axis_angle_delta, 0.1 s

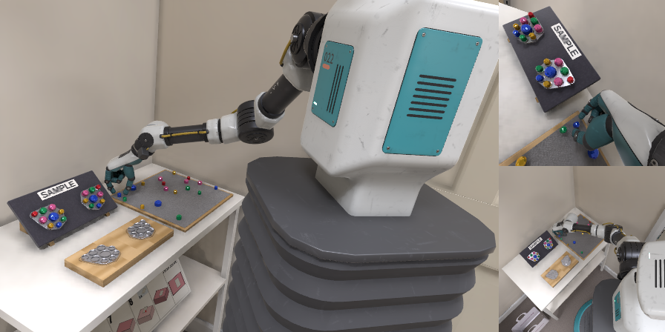R 398 -588 33, 0 0 -100, 98 -17 0, 11, tips 16 29 124, 16 65 125, 6 44 74, -10 40 67, -22 40 59. Base. Camera 316 467 591, -27 -88 -38, -96 23 15

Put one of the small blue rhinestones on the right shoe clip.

position: 0.1 0.0 -0.6; rotation: -0.95 -0.27 0.18 0.1; thumb: 0.0 0.0 -0.1; index: 0.0 0.0 0.0; middle: 0.0 0.0 0.0; ring: 0.0 0.0 0.0; little: 0.0 0.0 0.0
base: 0.0 0.0 0.0
